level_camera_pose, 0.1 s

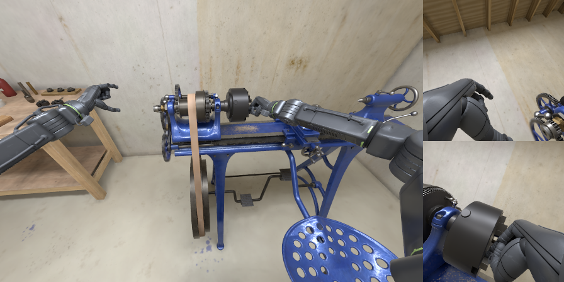R 164 351 581, -48 78 40, -7 -49 87, 0, tips 18 37 68, 15 39 104, 5 37 62, -8 33 56, -19 33 50. L -348 258 517, 43 53 73, 5 79 -61, 48, tips 12 2 104, 13 -81 105, 5 -37 62, -9 -34 56, -18 -33 50. Camera 492, 0 67 74, 100 0 0
R541588395452578540493451587000t500500500i500500500m500500500r500500500l500500500 L413564379543553573505579439048t500500500i500500500m500500500r500500500l500500500

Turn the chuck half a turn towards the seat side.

R541592397452576545493446584000t500501500i498506502 L413565380543554573505579439048t500499500
